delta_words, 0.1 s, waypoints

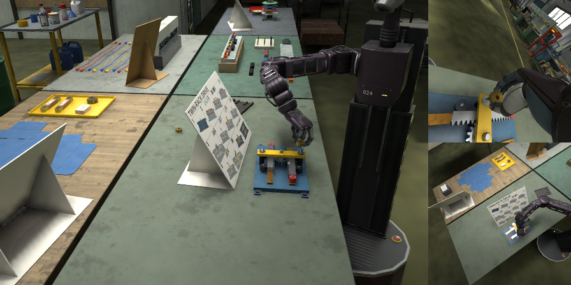R 282 624 1192, 0 100 0, 79 0 -61, 21, tips 12 21 104, 19 54 105, 5 55 105, -9 36 47, -18 35 43. Base. Camera 739, -1 46 89, 100 2 0

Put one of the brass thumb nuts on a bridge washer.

R right 0 tipaway 0 close 15t504525491i498487495m500489495r500500500l500500500
